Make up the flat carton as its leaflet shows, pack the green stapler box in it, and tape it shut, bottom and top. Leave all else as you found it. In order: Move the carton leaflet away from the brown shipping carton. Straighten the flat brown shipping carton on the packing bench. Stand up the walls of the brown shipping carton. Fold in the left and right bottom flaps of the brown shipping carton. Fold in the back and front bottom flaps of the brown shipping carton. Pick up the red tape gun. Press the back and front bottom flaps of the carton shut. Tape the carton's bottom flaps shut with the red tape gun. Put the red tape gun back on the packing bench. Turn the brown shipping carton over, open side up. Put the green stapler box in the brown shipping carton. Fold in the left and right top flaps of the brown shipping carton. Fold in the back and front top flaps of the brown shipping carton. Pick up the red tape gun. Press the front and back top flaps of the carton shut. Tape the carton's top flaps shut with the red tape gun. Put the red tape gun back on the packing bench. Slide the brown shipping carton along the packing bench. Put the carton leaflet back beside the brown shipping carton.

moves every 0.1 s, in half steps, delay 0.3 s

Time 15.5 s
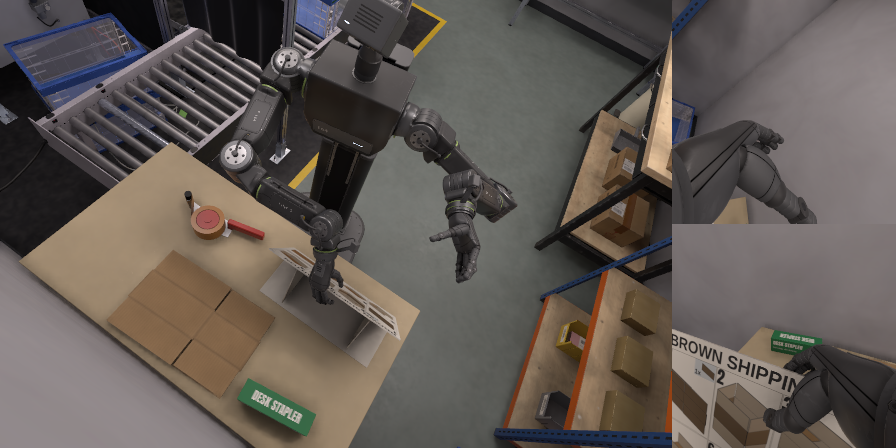C561 R543741321553582480446514417037t513515604i518564605m503564605r490564602l477574592e473709399 L589665318425493434435485575080t513510603i518411604m503411605r489410602l476412586e659712387

Rt500503500i500496500m500496500r500495500
Ri500496500m500496500r500495500
Rt500503500i500496500m500496500r500495500
Rt500503500i500496500m500496500r500495500
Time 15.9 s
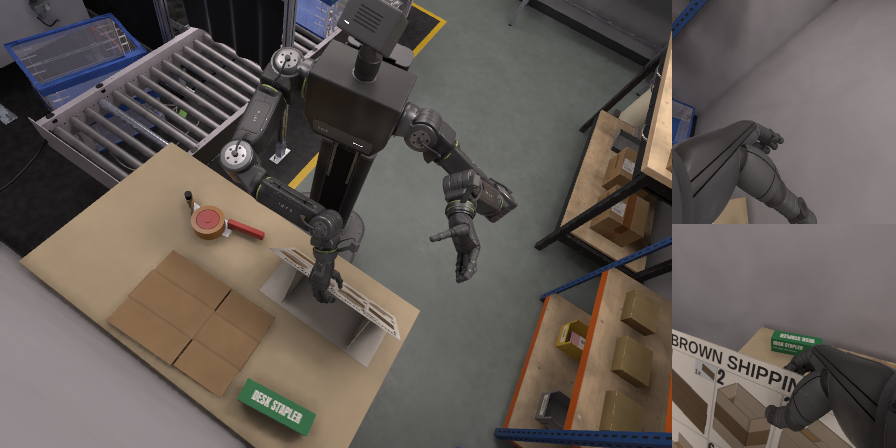C561 R543741321553582480446514417028t513518604i518558605m503559605r490558602l477575592e473709399 L589665318425493434435485575080t513510603i518411604m503411605r489410602l476412586e659712387

Ri500496500m500496500r500495500
Rt500503500i500495500m500496500r500494500
Rt500503500i500495500m500496500r500494500
Rt500503500i500495500m500496500r500494500
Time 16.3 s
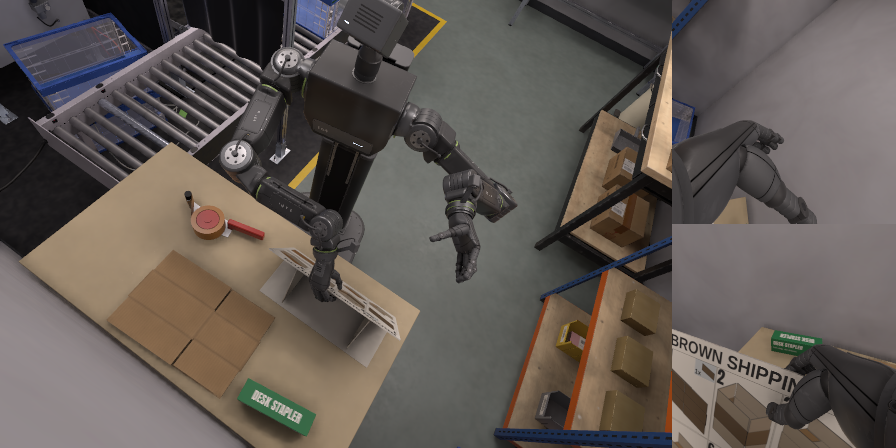C561 R543741321553582480446514417020t513521604i518553605m503554605r490552602l477575592e473709399 L589665318425493434435485575080t513510603i518411604m503411605r489410602l476412586e659712387

Rt499503500i500495500m500495500r500494500
Rt499503500i500495500m500495500
Rt500503500i500495500m500495500
Rt500503500i500499499m500495500
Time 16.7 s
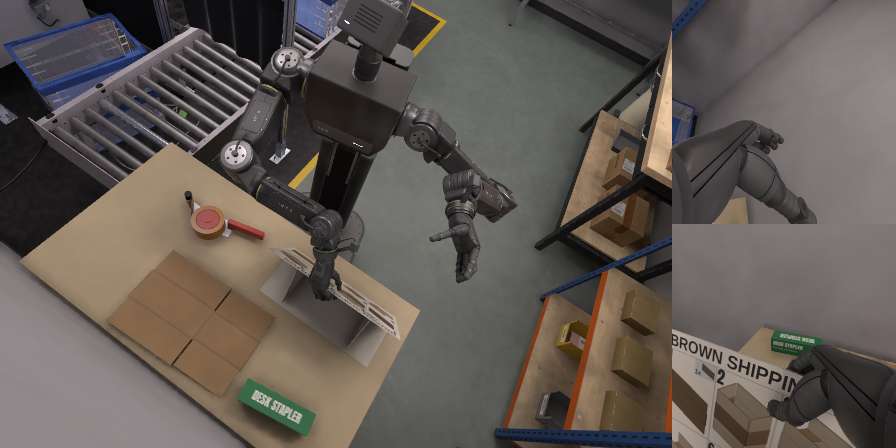C561 R543741321553582480446514417011t513525604i518547605m503549605r490545603l477575592e473709399 L589665318425493434435485575080t513510603i518411604m503411605r489410602l476412586e659712387

Rt500504500i500500499m500495500
hold
Rt500504500
R500500503t500504500
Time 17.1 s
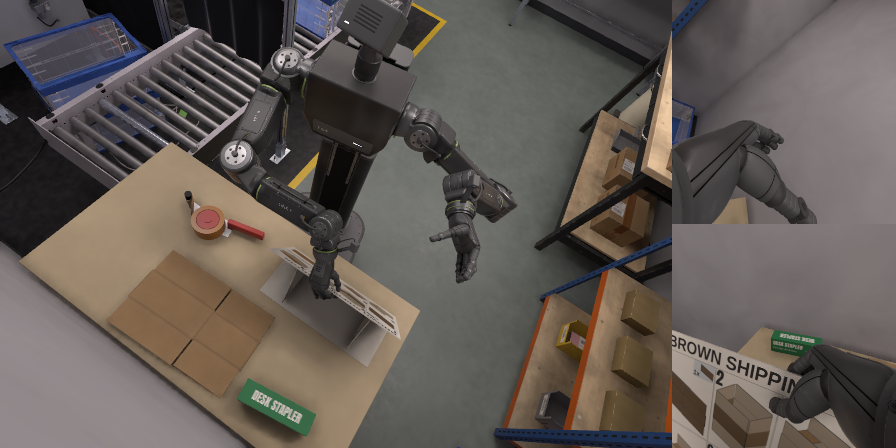C561 R543742321553582480446514417004t513528604i518545605m503543605r490542602l477575592e473709399 L589665318425493434435485575080t513510603i518411604m503411605r489410602l476412586e659712387

Rt501507498i500497499m500497499r500496500
Rt503523489i499488495m501493496l500499500
Rt505536477i498480489m501488493l500498501
Rt506538474i498478488m501487492
Ri498478487m501486491r502492496
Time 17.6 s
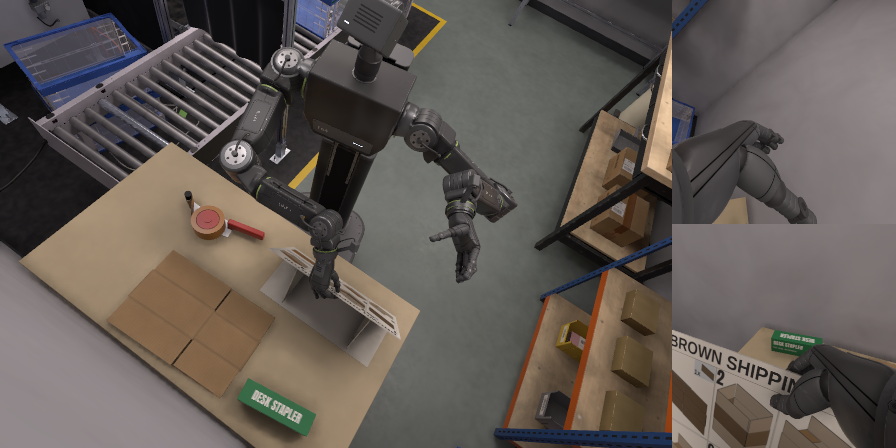C561 R543742321553582480447514417000t513532604i518545605m504542605r490540603l477575592e473709399 L589665318425493434435485575080t513510603i518411604m503411605r489410602l476412586e659712387

Rr502492495l501500500
hold
Rr501493496
hold
R500498503
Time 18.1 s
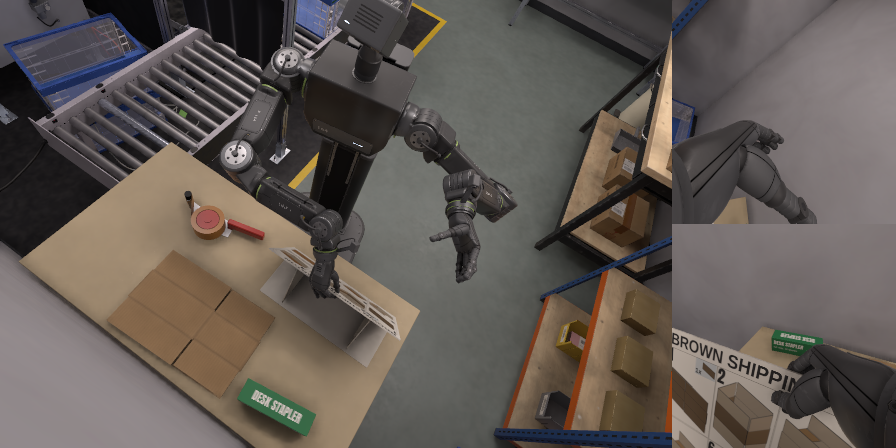C561 R543742321553582480447514416000t514534603i518544605m503541605r490539602l477573592e473709399 L589665318425493434435485575080t513510603i518411604m503411605r489410602l476412586e659712387

R502496506
R505492511
R511486519t504535475
R515478528e495480496
R520470535e493464493
R521460539e495450489
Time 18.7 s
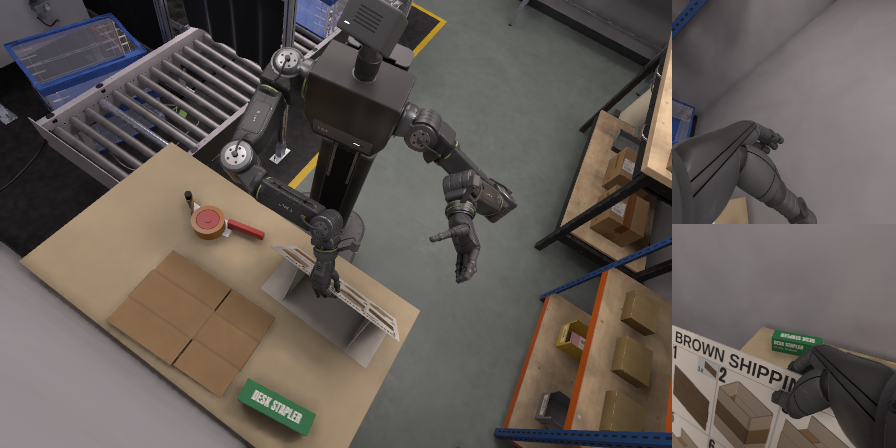C561 R544741322553582480446514417000t514534603i518545605m503541605r489539602l477573592e473709399 L589665318425493434435485575080t513510603i518411604m503411605r489410602l476412586e659712387

R522452541e495442489
R522446541e495430489
R518440539e497426490
R512438538500502500500e497420492
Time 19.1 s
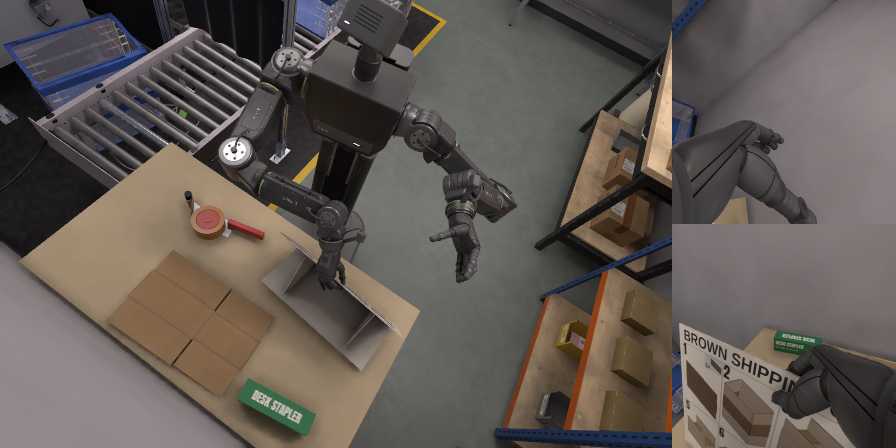C561 R547736328553582479446514417000t514534603i518545605m503541605r489538602l477573592e472703397 L589665318425493434435485575080t513510603i518411604m503411605r489410602l476412586e659712387

R495436538500506500500e488412501 Le500498500
R478436538500512500500e477406509
R453440541503518500500e470396519
R432442542503522500500e459394532
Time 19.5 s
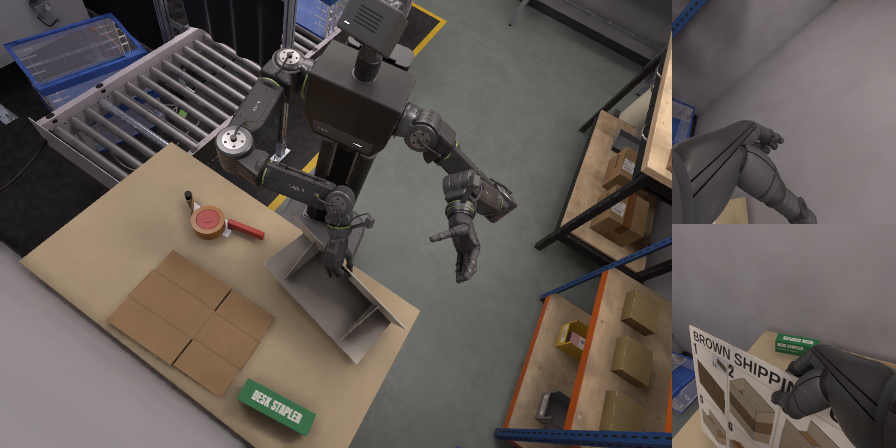C561 R549727333553582478445513417000t514534603i518544604m503541605r490537602l477573592e471691396 L589665318425493434435485575080t513510603i518411604m503411605r489410602l476412586e659712387

R410448543503524500500e448390547
R393450543500524500500t503535476m502487492e442384564
R382454541500524500500e436396576
R376454540502520499500e430426580
